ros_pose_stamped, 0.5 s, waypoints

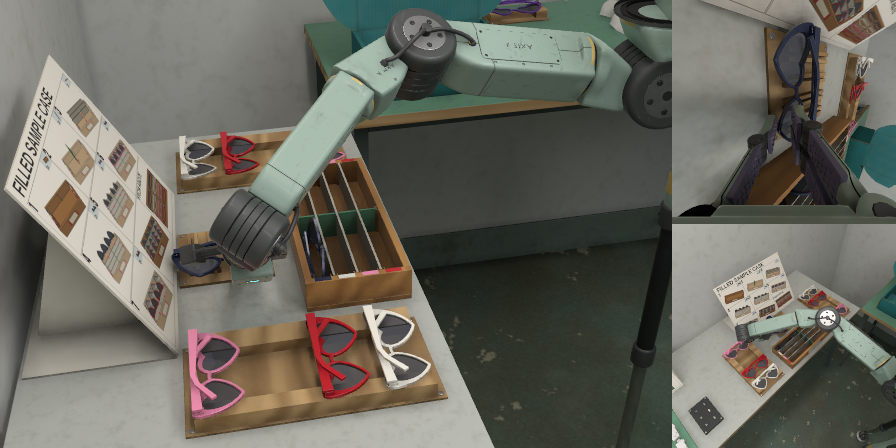R 798 208 33, 18 -71 -68, 16 -66 74, 17. Base. Camera 582 1171 693, 8 -85 -52, -100 -7 -3
pose: {position: {x: 0.7981, y: 0.2080, z: 0.0325}, orientation: {x: 0.909, y: 0.112, z: 0.050, w: 0.398}}
gripper: {position: 0.0170}
base: {forward: 0.0000, left: 0.0000, turn_left: 0.000}

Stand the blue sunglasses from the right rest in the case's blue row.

pose: {position: {x: 0.7980, y: 0.2083, z: 0.0337}, orientation: {x: 0.909, y: 0.112, z: 0.050, w: 0.398}}
gripper: {position: 0.0000}
base: {forward: -0.0001, left: 0.0002, turn_left: 0.000}
